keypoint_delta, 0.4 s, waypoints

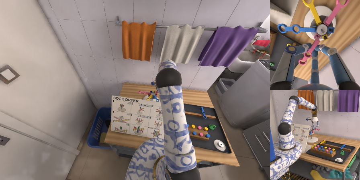R 211 630 556, -3 100 -4, 12 4 99, 6, tips 0 -19 147, 6 4 146, -6 3 146. Base. Camera 797, 0 74 67, 100 0 0

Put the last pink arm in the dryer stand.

R500502500500500506499499494t500517492i487487489m512487490 B500500500
